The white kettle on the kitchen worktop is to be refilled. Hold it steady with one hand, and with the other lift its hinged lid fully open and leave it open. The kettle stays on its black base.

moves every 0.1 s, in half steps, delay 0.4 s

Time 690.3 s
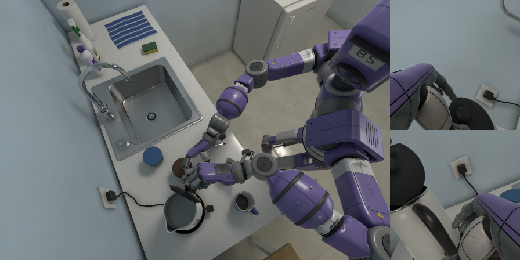C565 R491688291507557418400500491058t515511624i521584626m504584625r488580622e555662391 L488648273439571464579558481031t516484624i516421625m506457571r490460563e590619232

R556454582 L517510506527474499500
R558454580e535488591 L516514504527474499500e465538502
R560456581e540488586 L514520503527474499500e468522504
R559458578 L514522503527474500500e475504508
R550466564 L513528505527474500500e481488510
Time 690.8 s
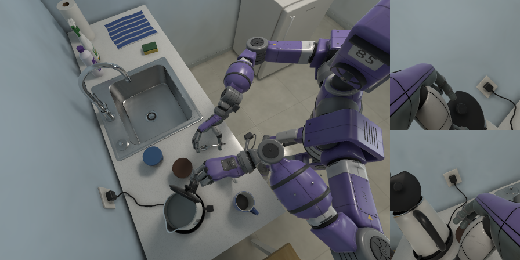C565 R501676311507557418400500491074t515502624i521591626m504591625r488592622e557656419 L494647276447580470581558511032t515486624i515421625m506456574r490460566e585624231

R538476545 L512530503526474502500e484478513
R521486524 L508534500526472502500e484474513
L508536502526474504500e485480511
L506542501526474504500e483484512
L506544501526474504500e481490512
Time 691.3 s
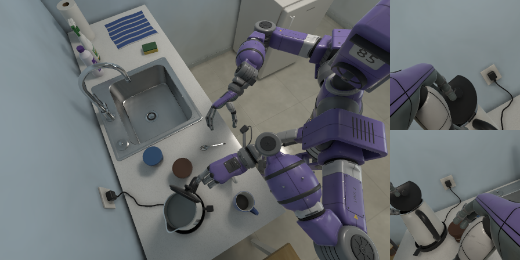C565 R517665332507557418400500491074t515502624i521592626m504591625r488592622e567652440 L498654278454586480574550546032t515486624i515421625m506456574r490460566e578629232

L504546501525474506500e482496508
L504546501527474509500e481500510
L501548502527476509500e482504508
L500548502526476511500
L498548501526476513500
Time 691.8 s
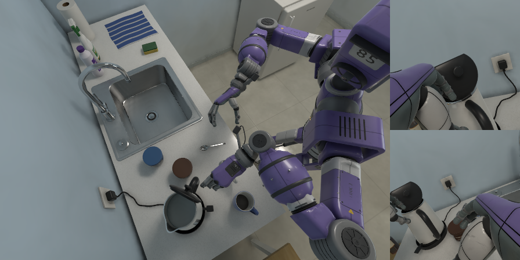C565 R518664334508557418400500491074t515502624i521592626m504591625r488592622e569651444 L500664279454588490557539572032t515486624i515421625m506456574r490460566e573624235

L496548501528478513500
L494546500528480513500
L492546500529480515500
L487540503527482517500
L487536503526482519500
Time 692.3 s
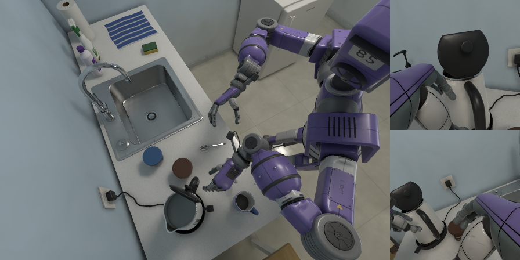C565 R518664334508557418400500490074t515502624i521592626m504591625r488592622e569651444 L500676279446584499536524590032t515486624i515421625m506456574r490460566e568625238

L487526501521486515500
L492516500516492512500
L496508501509496506500
hold
hold
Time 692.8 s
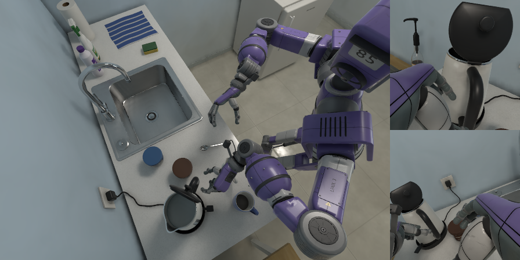C565 R518664334508557418400500490074t515502624i521592626m504591625r488592622e569651444 L497687280433574508518505598032t515486624i515421625m506456574r490460566e564628239

hold
L483520502t500495500i500504500
L467538502
L462540505t500495500i500504500
L470530505t500496500i500504500
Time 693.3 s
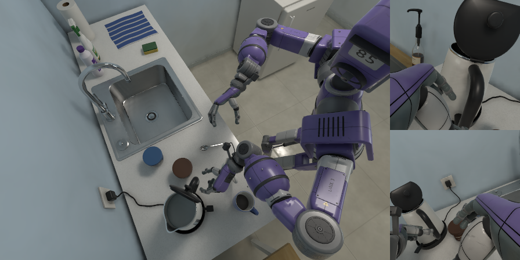C565 R518664334508557418400500490074t515502624i521592626m504591625r488592622e569651444 L496688280430571510515500599032t515486624i515421625m506456574r490460566e563629239

L478522505i500504500
L485516502t500497500i500504500
L491510502t500497500i500503500
Lt500497500i500503500
Lt499497500i499503500
